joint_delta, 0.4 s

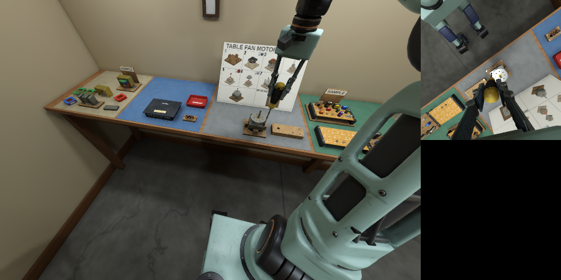R joints 24 16 33 81 -8 87 30, 495 18 232, -2 0 -100, 35 94 -1, 31. Torso joints 194. Base. Camera -6 152 522, 61 14 -78, 22 -98 0

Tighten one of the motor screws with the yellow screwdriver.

R442486415508533486990469 B500500500
